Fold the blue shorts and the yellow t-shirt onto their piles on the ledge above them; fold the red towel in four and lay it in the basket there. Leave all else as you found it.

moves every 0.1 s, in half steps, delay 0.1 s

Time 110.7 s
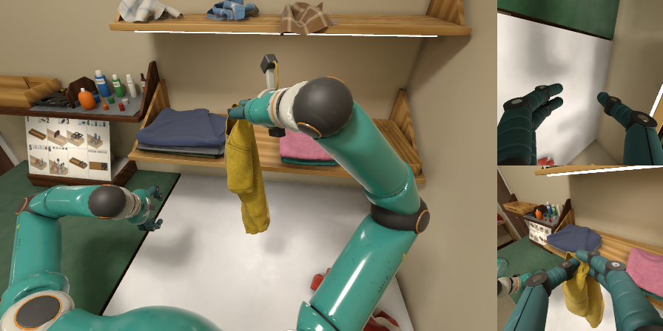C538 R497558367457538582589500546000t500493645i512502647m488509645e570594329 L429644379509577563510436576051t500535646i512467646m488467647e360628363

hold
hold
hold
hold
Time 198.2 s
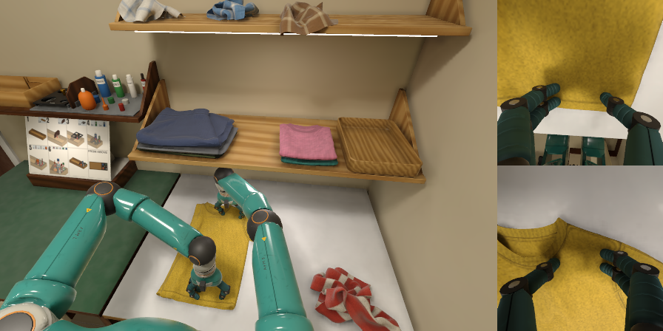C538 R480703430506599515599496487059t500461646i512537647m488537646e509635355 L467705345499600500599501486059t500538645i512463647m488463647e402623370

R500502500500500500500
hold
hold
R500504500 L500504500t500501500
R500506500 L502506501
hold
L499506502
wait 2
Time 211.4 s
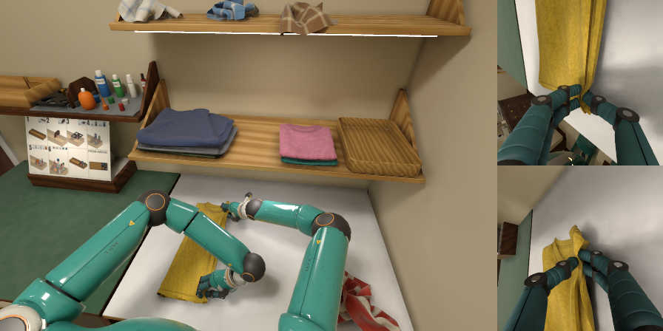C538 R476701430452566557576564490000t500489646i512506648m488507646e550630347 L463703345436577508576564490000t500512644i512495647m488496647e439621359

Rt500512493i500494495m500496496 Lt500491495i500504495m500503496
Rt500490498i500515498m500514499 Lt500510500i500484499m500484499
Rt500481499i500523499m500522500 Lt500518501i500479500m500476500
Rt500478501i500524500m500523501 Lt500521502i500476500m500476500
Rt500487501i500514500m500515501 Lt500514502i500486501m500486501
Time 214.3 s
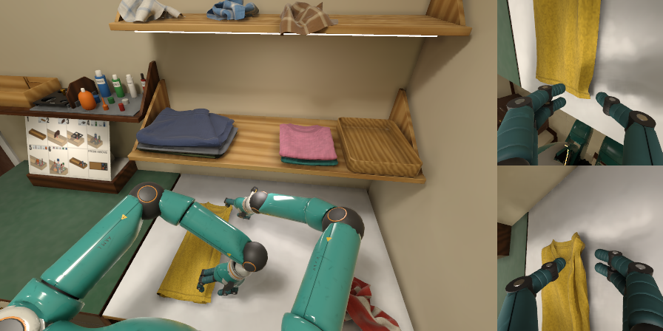C538 R485693427460573556582556486043t500470645i512530646m488530646e554622344 L470695344448585507585552491044t500532645i512471646m488471646e437615359

R515480479495508488500 L503476503501492483500
R516480477495506488500 L505474504501492483500
R514480473495506488500 L503472505500492484500
R515478469495508488500 L501470506500492484500
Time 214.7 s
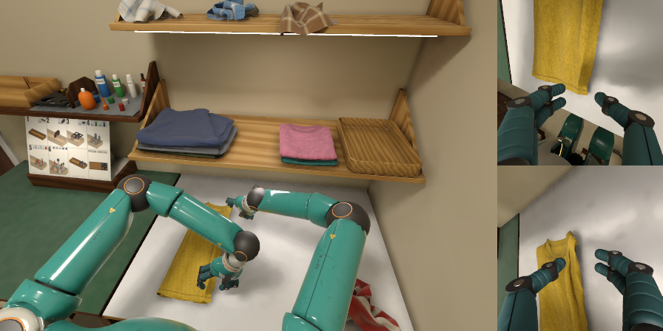C538 R488689422470578555586547480043t500470645i512530646m488529646e555616342 L472690345459591505591541497042t500530645i512471646m488471646e430610361

R513480475495506491500 L501476506500494487500
R504490488 L500488503
L502498501500498497500
R500502500
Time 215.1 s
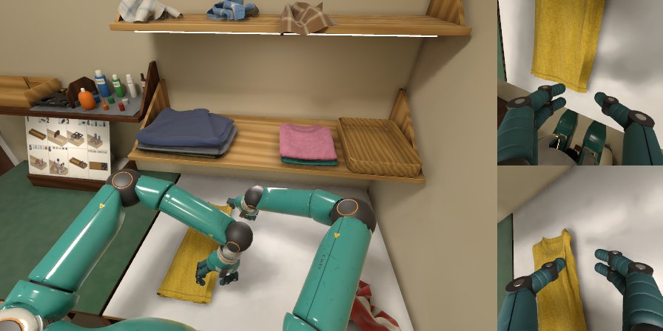C538 R490686418476581554587542476043t500470645i512530646m488529646e556611340 L472686346466594503594534500042t500530645i512471646m488471646e424607362

L500500500500500500500
R500500497497504500500t500492500i500508500m500508500 L493498502500498500500t500508500i500492500m500492500
R498498490494510501500t500483500i500516500m500516500 L480496512500490497500t500516500i500484500m500483500
R495496483492514504500t500482500i500518500m500518500 L468494520501484496500t500518500i500482500m500481500
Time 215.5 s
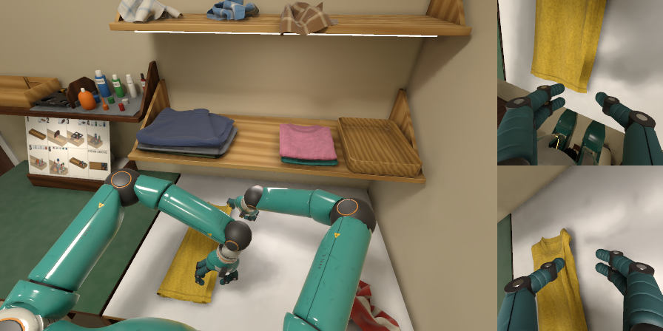C538 R491686417477582553587542473051t500466645i512533647m488533646e556611340 L471685347467594503594533502050t500534645i512467647m488468647e423607363

R495496481491516505500e496488499 L461492525501480496500
R497496482489518504500t500494500e493486499 L460492527499478494500
R496496479486520504500e492488501 L459492528501478493500e437490508
R496500476485522506500e493494502 L455492530501476493500
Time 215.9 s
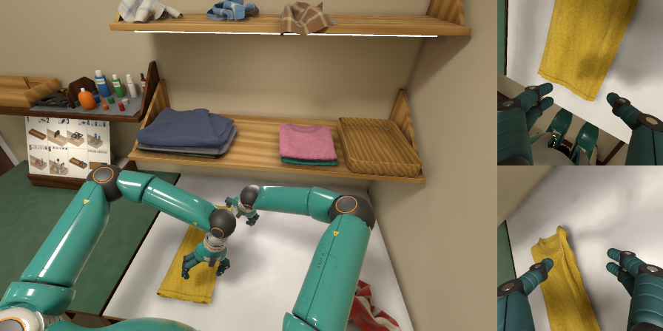C538 R490685413481585549581542459081t500451645i512548647m488548646e555609340 L462684352470595498594530517080t500549645i512452647m488452647e412606365

R495492478488522505500e492488501 L457490534504472493500
R495502475485524506500 L457498534501470493500
R493498477483524505500 L457494537501470493500
R493498477482526506500 L461494538502470491500
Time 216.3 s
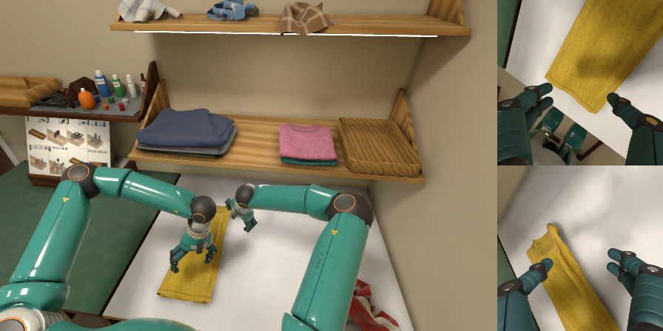C538 R489685407485589543570540441081t500450645i512548647m488548646e554607340 L453682359477597494590524537081t500549645i512452646m488451646e397604366

R496498476484528507500 L466498539502470491500
R496500476482528506500 L470500540502468491500
R491502477482528506500 L474502541502466491500
R485502480482528506500 L476504542502466491500
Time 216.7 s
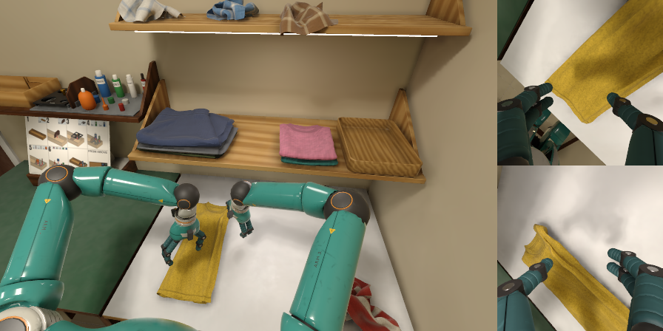C538 R488684402489594533554534423081t500450645i512549647m488548646e552606341 L446682368485598490579518558081t500549645i512452646m488451646e384605365

R480502481481528508500 L476504542502468491500
R474504481481528508500 L479508542502468488500
R470508483482528506500 L481510542502466488500e468504492
R469508485484528507500 L484512541502468491500
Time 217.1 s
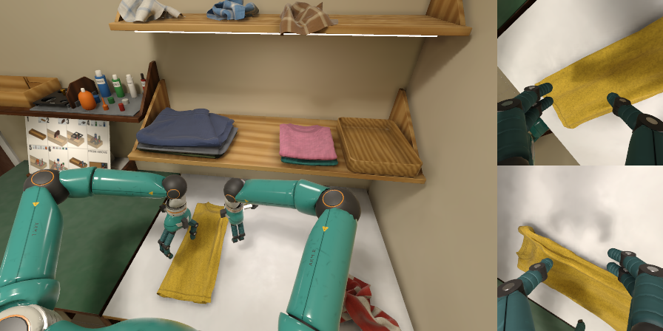C538 R483685397490597522534524409081t500450645i512549647m488548646e548606343 L441684377495599489563512577081t500549645i512452646m488451646e375607363

R467508486484526507500 L488512540502470491500
R470510489482526506500 L491516536502470491500
R469508490485524506500 L495514535502470491500
R471512492485522506500 L497516529501472493500
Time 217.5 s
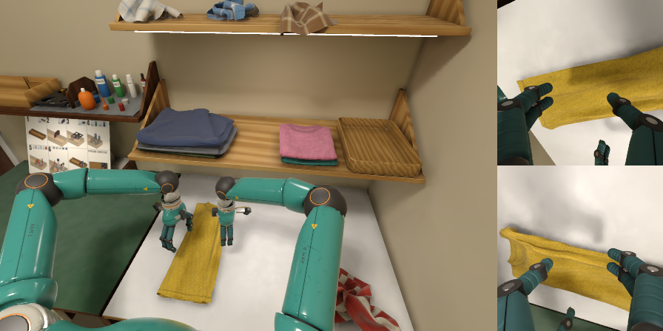C538 R476687394489599512514513402081t500450645i512549647m488548646e542608346 L438687385504599490543507590081t500549645i512452646m488451646e371609362

R475514493485522506500 L501518527502474494500
R477518494488520505500 L503524525502476494500
R475524495489518504500 L504528521502478494500
R475528495489518504500 L503530518502480494500
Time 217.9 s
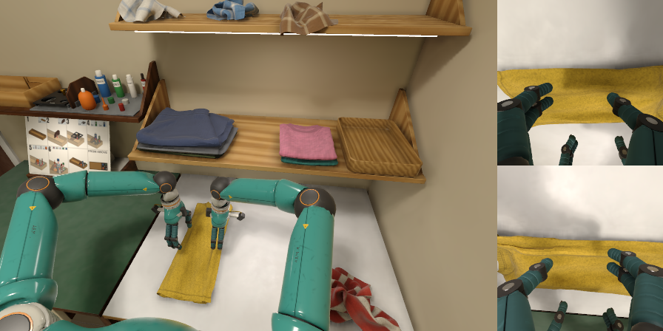C538 R470691392486599504497503400081t500450645i512549647m488548646e537611349 L439691391511599492525505597081t500549645i512452646m488451646e369612362

R478526495491516505500 L505530517502482494500
R484520497493512502500 L505524512501486496500
R493510499497506500500e486500504 L503512505
hold
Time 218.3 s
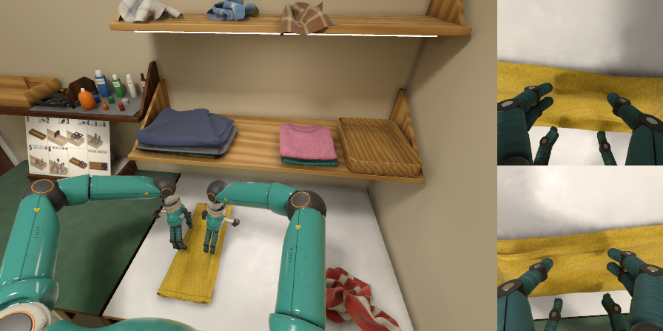C538 R466696391484599499487497401081t500450645i512549647m488548646e533615351 L440697394515599495513503599081t500549645i512452646m488451646e369616363

hold
hold
hold
R500506500 L500506500
R501512498 L500512497
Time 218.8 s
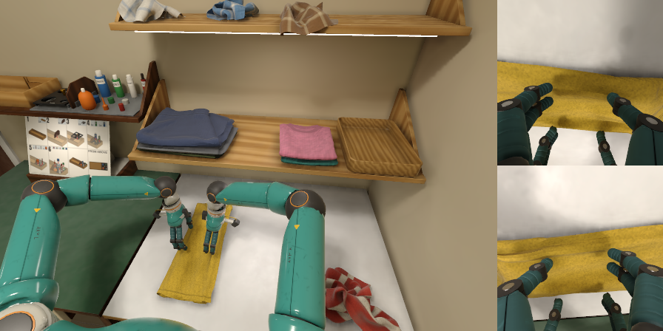C538 R466696391484599499487497401081t500450645i512549647m488548646e533614351 L440697394515599495513503599081t500549645i512452646m488451646e369616363

R500516497 L500516497
R500518497 L501518498
R503520497 L501520498
R503520497 L500520497
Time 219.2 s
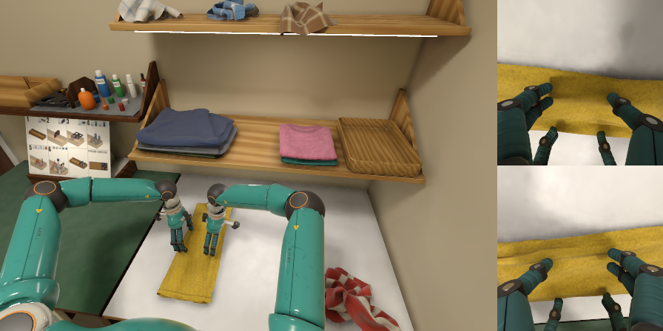C538 R466699391484599499487497401081t500450645i512549647m488548646e532616351 L440700394515599495513503599081t500549645i512452646m488451646e370618364

R501518498 L500518497
R500514497 L500514497
R500508500 L501508498
hold
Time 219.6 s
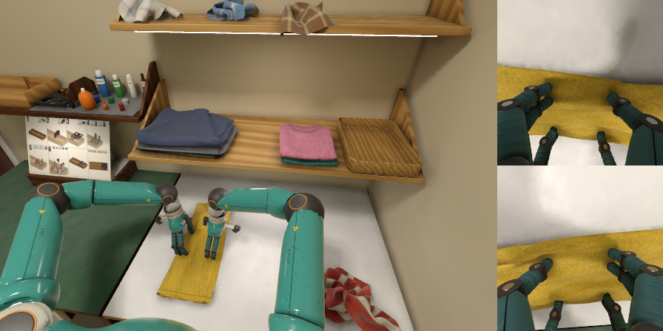C538 R467702391484599499487497401082t500450645i512549647m488548646e533618352 L440704393515599495513503599081t500550645i512452646m488451646e370619364

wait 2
Lt500501500
hold
R500504500 L500502500
R500506500i500501500 L500506500
hold
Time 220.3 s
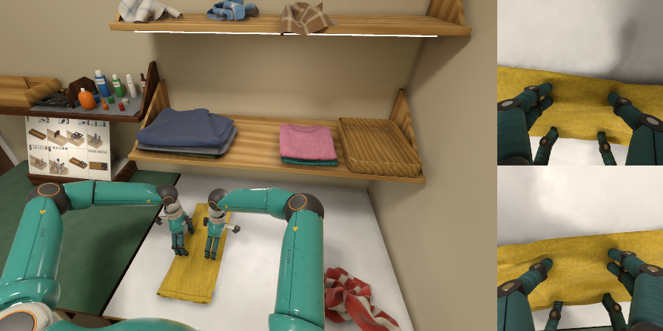C538 R467703391484599499487497401082t500450645i512549647m488548646e532618352 L440704393515599495513503599082t500550645i512452646m488451646e370620364

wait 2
Rt500505500i500495500m500495500 L500504500t500495500i500505500m500505500
hold
Ri500495500m500495500 Lt500495500i500505500m500505500
R501504498497500500500i500494500m500495500 Li500505500m500505500
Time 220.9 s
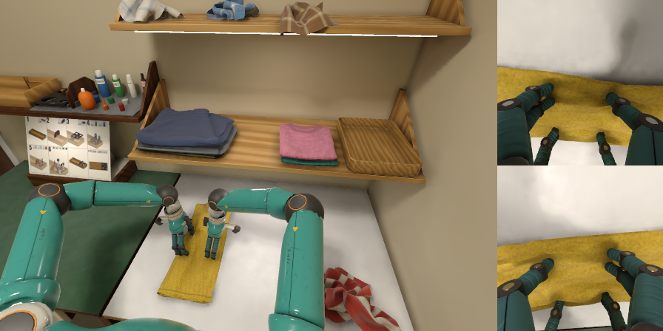C538 R467703391484599499486497401076t500453645i512547646m488545646e532618352 L440705393515599495513503599076t500547645i512454646m488455646e370620364

Rt500503500m500495500 Li500505500m500505500
R500504500t500504500i500495500m500495500 Lt500497500i500506500m500505500
Ri500495500m500495500 L499504502498500499500t500495500m500505500
Rt500505500i500495500m500495500 Lt500495500i500505500m500505500
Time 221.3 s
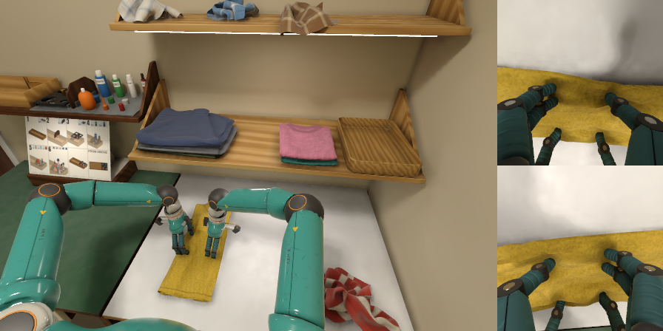C538 R467703391484599499487497401069t500454645i512542646m488539646e532618352 L440705393515599495513503599069t500545645i512458646m488460646e370620364

Rt500505500i500495500m500495500 Lt500495500i500505500m500505500
R501504498497500500500t500505500i500495500m500495500 L500504500499500502500t500495500i500505500m500505500
Rt500505500i500495500m500495500 Lt500495500i500505500m500505500
Rt500505500i500495500m500495500 Lt500495500i500505500m500505500e504496501
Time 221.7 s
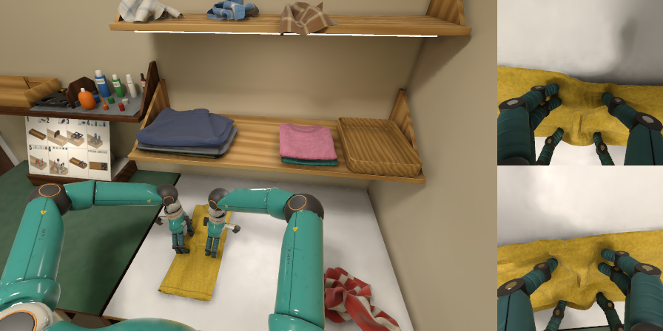C538 R467703391484599498487496401061t500458645i512538646m488534646e532618352 L440705393515599494513504599060t500540645i512462646m488465646e370620364

Rt500505500i500495500m500495500 Lt500495500m500505500
R500504500497500500500t500505500i500495500m500495500 L500504500497500500500t500495500i500505500m500505500
Rt500505500i500495500m500495500 Lt500495500m500505500
R500506500497500500500i500495500m500495500 Lt500495500i500504500m500505500
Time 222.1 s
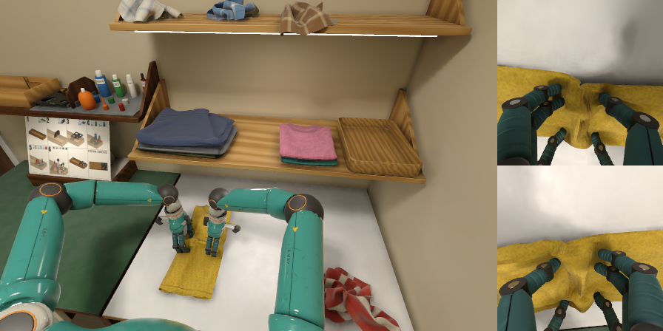C538 R466703391484599497487495401051t500463645i512533646m488528646e532619352 L440705393515599493513505599051t500536645i512466646m488470647e371620364

Rt500505500i500495500m500495500 Lt500495500i500504500m500505500
R500506500497500500500i500495500m500495500 L498504499497500500500i500504500m500505500
Rt500504500i500495500m500495500 Lt500495500i500504500m500505500
R501506498496500502500t500504500i500495500m500495500 L499504502497500500500i500504500m500505500
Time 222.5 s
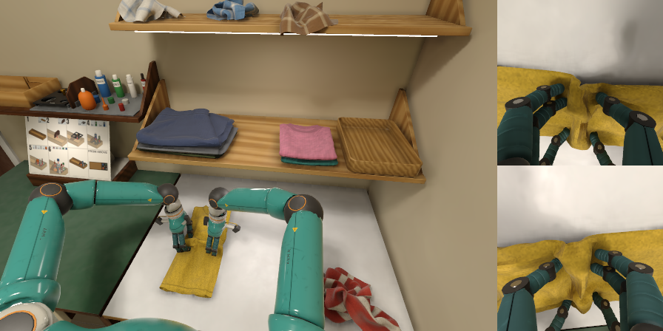C538 R466703391484599497486494401042t500466645i512529646m488522646e532619352 L440705393515599492513506599042t500532645i512470646m488475647e371620364

R501506498494500501500t500504501i500495500m500495500 L499504502496500502500t500496500i500504500m500505500
Rt500504501i500496500m500495500 L500504500496500502500t500496500i500504500m500505500
R500506500494500501500t500504500i500495500m500495500 L500504500496500502500t500496501i500504501m500505500
Rt500505500m500495500 L498504499494500501500t500496501i500504501m500506500
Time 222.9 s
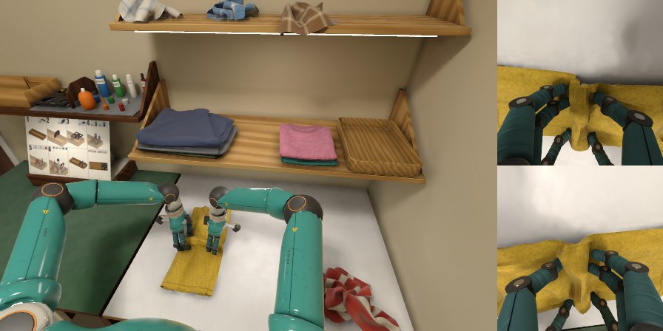C538 R467703391483598495486493401034t500469645i512524646m488517647e532619352 L440705393514598490513508599034t500528645i512474646m488480647e371620365

R500508497494500501500t500505500i500495500m500495500 Lt500495500i500504500m500506500
R500506497i500495500m500495500 Lt500494500i500505500m500506500
Rt500504500m500495500 L498506499497500500500t500494500i500506500m500506500
Rt500504500i500495500m500495500 Lt500494500m500507500
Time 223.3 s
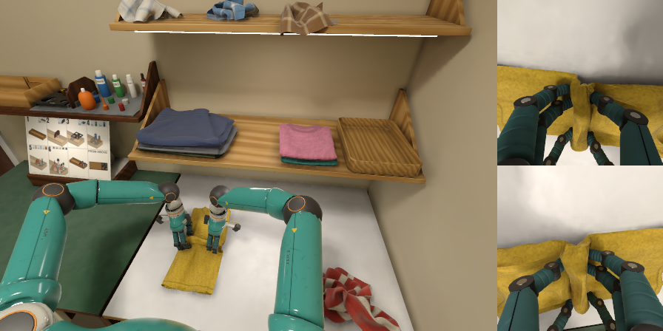C538 R466703391483598493486491401024t500474645i512519646m488511647e532620352 L440705393515598489513509599024t500523646i512479647m488486647e372620365

Rt500504500i500495500m500495500 Lt500494500i500506500m500507499
Rt500504501i500495500m500494500 L498504499t500494500i500506500m500508499
Rt500504501i500495500m500494500 Lt500493500i500506500m500508499
Rt500504500i500495500m500494499 Lt500493499i500506499m500507499
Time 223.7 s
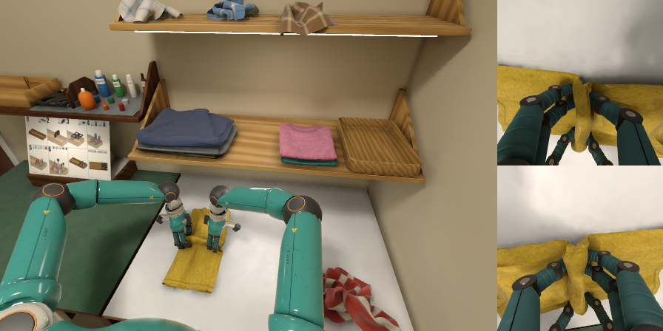C538 R466703391483598493486490401016t500478645i512514647m488506647e532620352 L440705393515598488513510599013t500518646i512484647m488491648e372621365

Rt500505500i500495500m500494499 Lt500493499i500506500m500508499
Rt500503500i500494500 Lt500498499i500506500m500503499
Rt500501500i500494500 Li500506499
Ri500493499 Lt500498499i500507499m500503498
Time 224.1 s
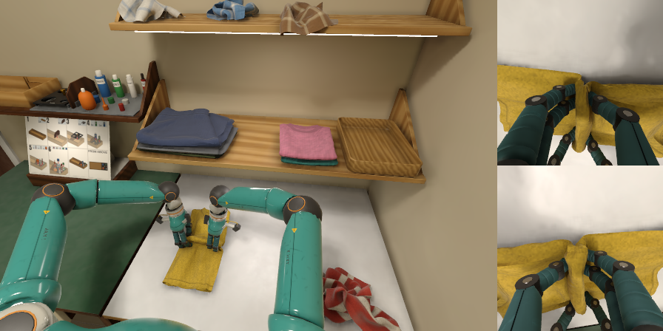C538 R466702391483598493487490401011t500479646i512510647m488504648e532620352 L440704393515598488513510599008t500516647i512489648m488493648e372621365

Ri500493499 Li500507499
Ri500492499
Ri500495499 Li500507499
Rt500513496i500490495m500489495 L499506502t500492497i500506497m500507497
Rt500523490i500483490m500481490 Lt500482492i500514493m500515493
Rt500530485i500478487m500476486 Lt500472485i500521488m500522488
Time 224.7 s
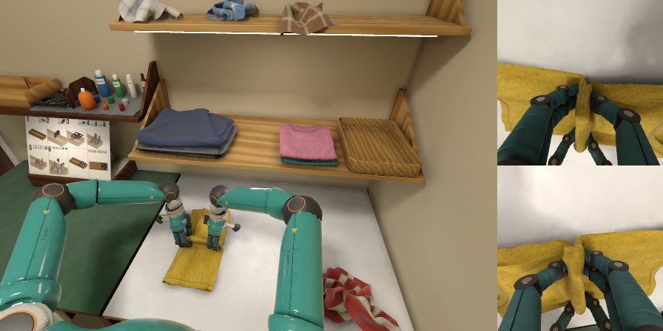C538 R466702391483598492487490401008t500479646i512505648m488502648e532620352 L440704393515598488513510599006t500516646i512493648m488493648e372621365

Lt500470483i500523487m500524487
hold
Lt500471484i500522488
R503496500 L499494502502500501500
R503484500501500498500 L498482499503500500500
R500472500506500499500 L498472499506500499500
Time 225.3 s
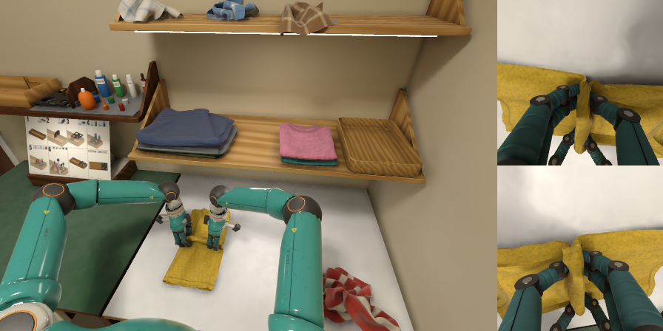C538 R466702390483598492487490401005t500481645i512503646m488502647e532620352 L440704393514598488513510599003t500515645i512494647m488495647e372620365

R498466499506500499500 L498464499506500499500
R500462497506500499500 L501460498506500499500
R500458500507500498500 L501458498506500499500
R500454500508500499500 L498454499507500498500
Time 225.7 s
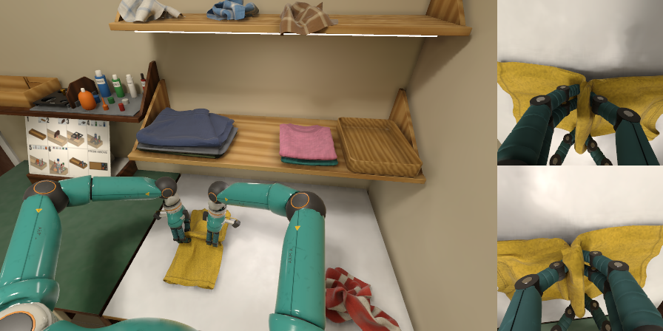C538 R466695390484599496487494401005t500481645i512503646m488502647e533615351 L440697393515599492513506599003t500515646i512494647m488495647e370616363

R500452497508500499500 L498454496507500498500
R500450497508500499500 L498450496508500499500
R498448499508500499500 L501448496511500499500e491464485
R500448497510500498500 L501446496511500499500
